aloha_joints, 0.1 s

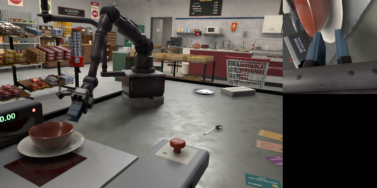R joints 53 58 -1 105 -30 -42 -91, 353 -391 64, 72 -44 -54, -56 10 -82, 20. Camera 1189 -415 360, -92 31 -25, 32 95 3
[0.932, 1.007, -0.022, 1.834, -0.523, -0.735, -1.581, 0.21]

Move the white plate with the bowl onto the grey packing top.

[0.923, 1.072, -0.034, 1.813, -0.471, -0.825, -1.494, 0.21]
